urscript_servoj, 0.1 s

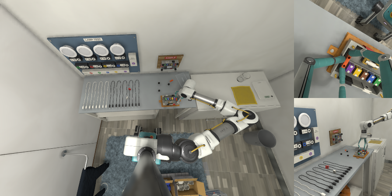R joints 97 64 -112 126 83 -73 -36, 485 -267 35, -4 4 -100, -14 99 4, 20, tips 0 0 197, 21 9 199, -23 11 199. Torso joints 343. Base. Camera 105 4 1044, 34 4 -94, 10 -99 0
servoj([1.7005, 1.1200, -1.9606, 2.2006, 1.4477, -1.2714, -0.6264])
rq_move(226)
set_thumb([0.000, 0.000, 0.197])
set_index([0.021, 0.009, 0.199])
set_middle([-0.023, 0.011, 0.199])
set_torso([0.343])
set_base([0.000, 0.000, 0.0000])

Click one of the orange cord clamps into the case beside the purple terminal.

servoj([1.6918, 1.1187, -1.9637, 2.1963, 1.4394, -1.2647, -0.6270])
rq_move(248)
set_thumb([0.000, 0.001, 0.197])
set_index([0.012, 0.007, 0.197])
set_middle([-0.014, 0.008, 0.197])
set_base([0.000, 0.000, -0.0001])
